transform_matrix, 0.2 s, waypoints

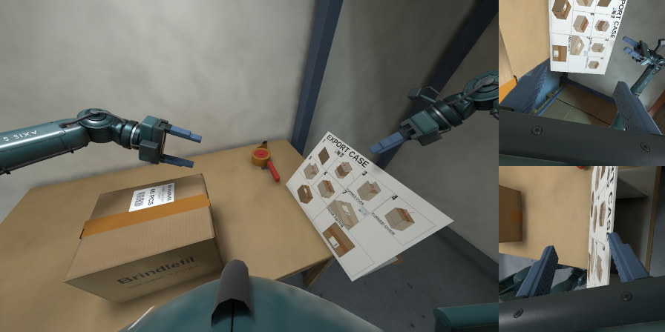R 478 -404 322, 24 52 -82, 47 -80 -37, 60. L 488 122 332, 3 -91 -42, 1 -42 91, 80. Base. Head -4 41. Camera 114 -6 598, 75 -5 -66, -7 -100 0
right matrix: 0.850 0.470 0.237 0.478 0.296 -0.799 0.523 -0.404 0.435 -0.374 -0.819 0.322; gripper: 0.060
left matrix: 1.000 0.010 0.029 0.488 0.030 -0.418 -0.908 0.122 0.003 0.908 -0.418 0.332; gripper: 0.080
base: 0.000 0.000 0.000
head: -0.070 0.717

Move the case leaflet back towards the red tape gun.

right matrix: 0.926 0.233 0.299 0.467 0.044 -0.849 0.527 -0.446 0.376 -0.475 -0.796 0.312
left matrix: 1.000 0.010 0.030 0.488 0.031 -0.420 -0.907 0.122 0.003 0.907 -0.420 0.332
